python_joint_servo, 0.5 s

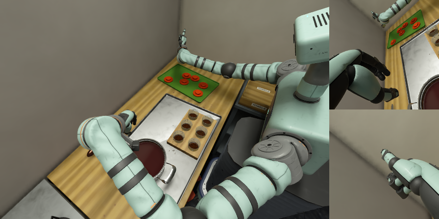R joints 67 27 -16 46 97 73 -18, 774 -412 287, 94 -25 22, -27 -96 5, 0, tips 54 80 67, 19 38 47, 4 37 44. L joints 59 83 -21 84 152 -98 -19, 520 350 312, 11 -14 -98, -37 91 -17, 27, tips 12 -19 105, 17 -58 105, 4 -59 105. Torso joints 202. Base. Camera 245 546 772, 36 -54 -76, -84 -54 -2
right.servo_j([1.163, 0.477, -0.283, 0.810, 1.691, 1.279, -0.323])
right.gripper.move(0.000)
right.move_thumb(0.054, 0.080, 0.067)
right.move_index(0.019, 0.038, 0.047)
right.move_middle(0.004, 0.037, 0.044)
left.servo_j([1.031, 1.452, -0.374, 1.467, 2.660, -1.711, -0.331])
left.gripper.move(0.027)
left.move_thumb(0.012, -0.019, 0.105)
left.move_index(0.017, -0.058, 0.105)
left.move_middle(0.004, -0.059, 0.105)
torso.move(0.202)
base.move(0.000, 0.000, 0.000)

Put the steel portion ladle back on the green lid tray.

right.servo_j([1.164, 0.476, -0.283, 0.808, 1.691, 1.277, -0.322])
right.move_index(0.019, 0.040, 0.047)
right.move_middle(0.004, 0.039, 0.044)
left.servo_j([1.032, 1.452, -0.375, 1.466, 2.659, -1.711, -0.329])
left.gripper.move(0.026)
left.move_thumb(0.012, -0.020, 0.105)
base.move(-0.001, -0.017, 0.000)
